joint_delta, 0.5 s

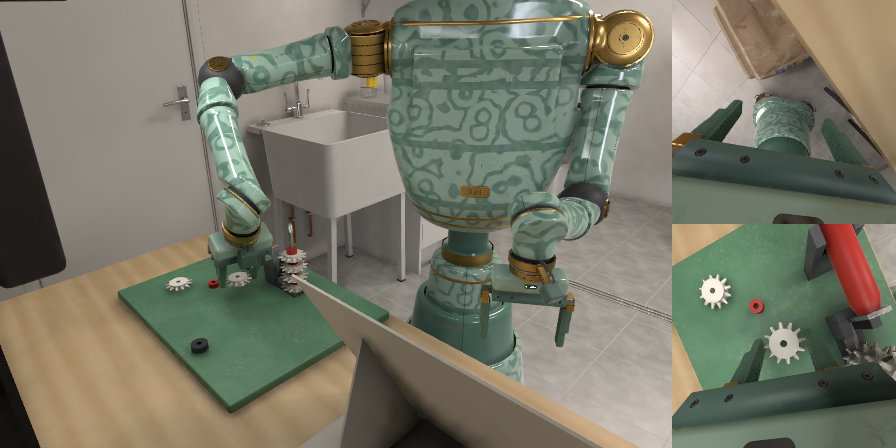R joints 84 63 -118 95 105 -93 22, 351 -457 61, -30 -30 -91, -69 72 -1, 55. L joints 19 -4 -26 94 56 -139 80, 403 81 30, 0 0 -100, 0 -100 0, 110. Torso joints 389. Camera 1134 -51 538, -89 -22 -40, -23 97 -4

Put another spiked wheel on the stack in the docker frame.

R640556503687611301607496
